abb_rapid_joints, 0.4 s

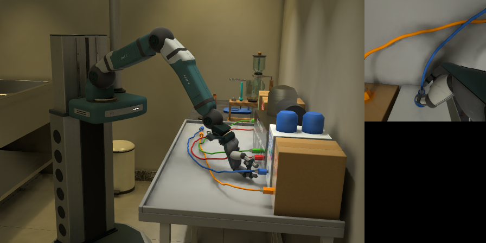R joints -10 56 90 -10 -160, 766 99 51, 98 -4 -18, -17 25 -95, 15, tips 15 26 125, 15 68 126, 6 44 74. Torso joints 593. Base. Camera 1432 -1040 540, -64 73 -24, 75 66 2
MoveAbsJ [-10.1,56.0,90.1,-9.9,-159.8], vmax, fine, tool0;
g_MoveTo 14.6;
Set_thumb [15.3,26.1,124.7];
Set_index [15.3,67.8,125.5];
Set_middle [5.8,43.6,73.8];
Set_torso [593.5];
Set_base [0.0,0.0,0.0];

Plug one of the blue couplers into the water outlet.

g_MoveTo 3.8;
Set_thumb [15.3,34.1,124.7];
Set_index [15.8,59.9,125.6];
Set_middle [5.7,43.4,73.8];
